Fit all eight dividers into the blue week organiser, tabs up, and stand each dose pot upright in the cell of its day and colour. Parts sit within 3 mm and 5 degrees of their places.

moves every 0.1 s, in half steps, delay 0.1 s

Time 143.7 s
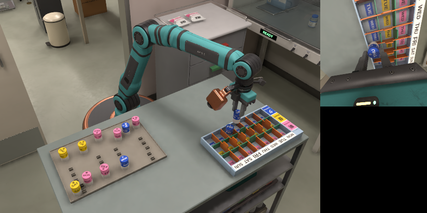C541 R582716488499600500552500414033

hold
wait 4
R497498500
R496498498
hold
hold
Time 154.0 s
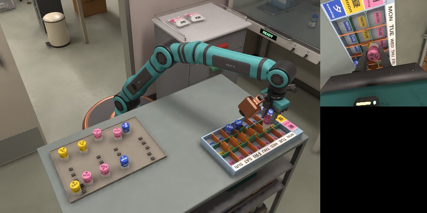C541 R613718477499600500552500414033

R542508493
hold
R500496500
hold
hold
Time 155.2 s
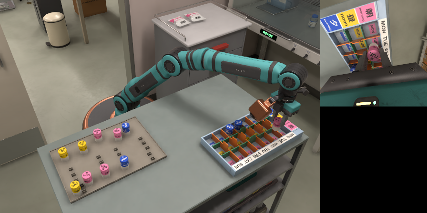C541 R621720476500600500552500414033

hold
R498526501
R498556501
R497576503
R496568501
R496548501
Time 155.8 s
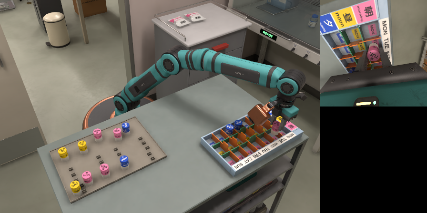C541 R621728476500600500552500414033

R497530500
R498514501
R498504501
hold
R497498500
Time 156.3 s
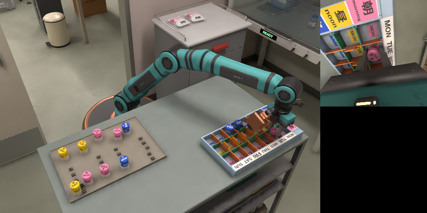C541 R621736476500600500552500414033

hold
R497498500500500500513
hold
hold
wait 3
R497468500
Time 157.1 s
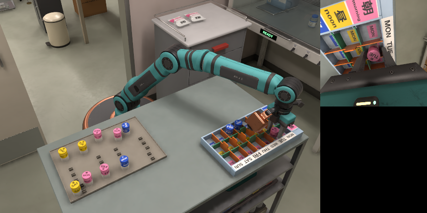C541 R621736476500600500552500414046

R490440501
R460428503
R424440507
R390462511
R374480511
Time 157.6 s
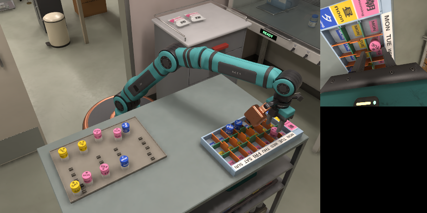C541 R616726476500600500552500414046

R369494511
R369498511
R367498512
R367496512
R366498510
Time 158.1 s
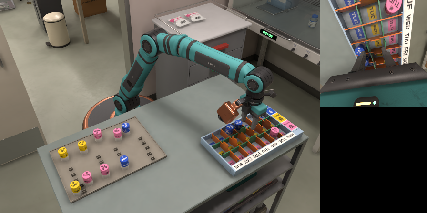C541 R588724478500600500552500415046

R367498512
R369498511
R370496512
R370496512
R370498512
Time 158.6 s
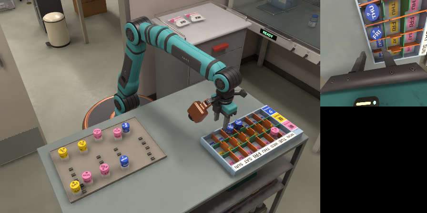C541 R556724481500600500552500414046

R369498511
R369498511
R370498512
R369498514
R369498514
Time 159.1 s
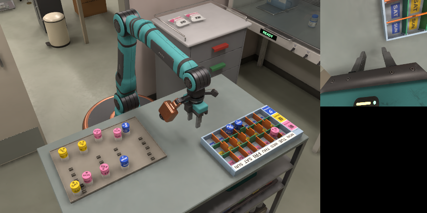C541 R530725482500600500552500415046

R370498512
R370498512
R370498512
R370498512
R370498512
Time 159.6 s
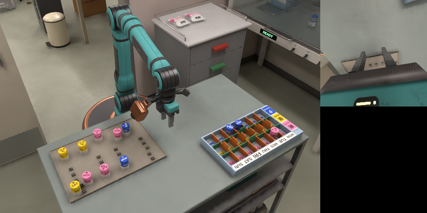C541 R499725485500600500552500414046

R370498512
R370498512
R370498512
R376500513
R400512510
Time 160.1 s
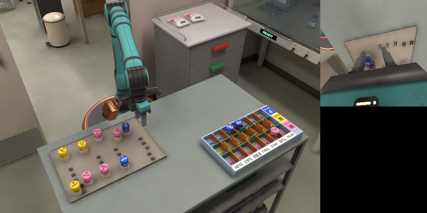C541 R470725487501600500552500414046

R430520508
R463520503
hold
R497500503
hold
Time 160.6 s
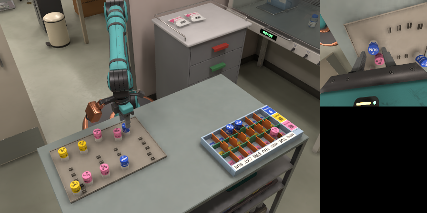C541 R458728488500600500552500414046

hold
hold
hold
R504498505
hold
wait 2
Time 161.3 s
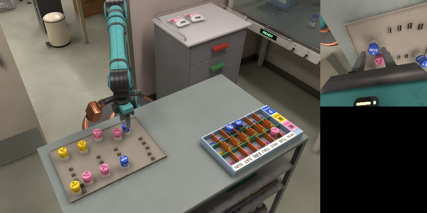C541 R458729488500600500552500414046

hold
R500518503
R500538503
R500542503
R501530502
hold
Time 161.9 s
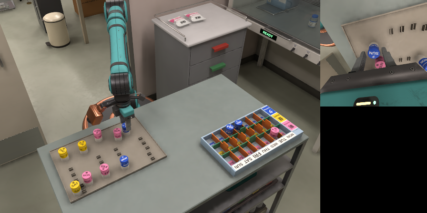C541 R458734488500600500552500414046

hold
R500498503
R500498503500500500482
hold
hold
